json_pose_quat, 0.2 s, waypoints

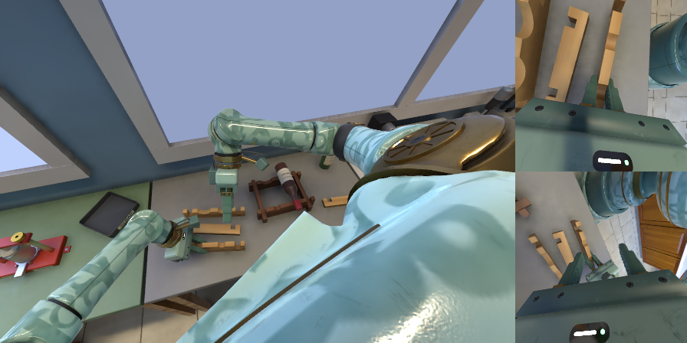R 326 -172 211, -37 42 -83, -63 54 56, 63. L 368 -75 31, -32 -36 -88, -74 67 -1, 15. Base. Head -45 52. Camera 99 -53 689, 44 -43 -79, -71 -71 0
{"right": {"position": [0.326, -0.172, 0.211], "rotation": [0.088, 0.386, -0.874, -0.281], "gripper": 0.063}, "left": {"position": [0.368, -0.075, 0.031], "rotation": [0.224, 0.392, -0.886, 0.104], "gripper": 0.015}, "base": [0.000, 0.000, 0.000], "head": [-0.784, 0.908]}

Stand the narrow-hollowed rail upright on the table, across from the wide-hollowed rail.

{"left": {"position": [0.369, -0.075, 0.030], "gripper": 0.026}, "base": [0.000, 0.000, 0.001]}
